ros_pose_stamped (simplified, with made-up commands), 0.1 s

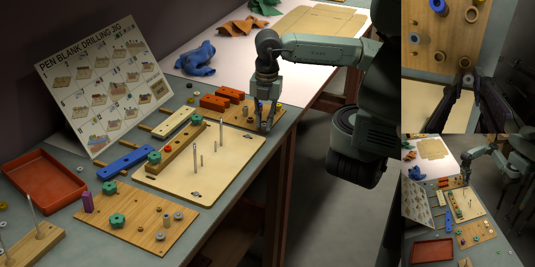R 543 -200 889, 0 0 -100, -98 -21 0, 19. Base. Camera 58 920 1668, 44 -70 -56, -86 -52 -3
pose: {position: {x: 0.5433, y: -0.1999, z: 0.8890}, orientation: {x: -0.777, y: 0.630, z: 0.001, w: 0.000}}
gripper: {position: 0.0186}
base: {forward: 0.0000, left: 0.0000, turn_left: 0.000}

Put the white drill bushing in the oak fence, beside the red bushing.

pose: {position: {x: 0.5433, y: -0.1999, z: 0.8940}, orientation: {x: -0.777, y: 0.630, z: 0.001, w: 0.000}}
gripper: {position: 0.0002}
